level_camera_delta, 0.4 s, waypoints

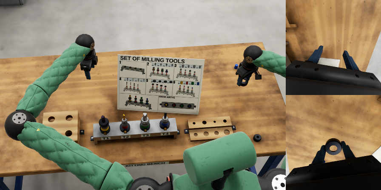R 521 1543 1167, 0 100 0, -82 0 -57, 50. L -269 1474 1176, 0 100 0, 18 0 98, 65. Base. Camera 2426, 0 82 57, 100 0 0

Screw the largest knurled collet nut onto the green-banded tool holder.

R391460412500471500490 L500500500
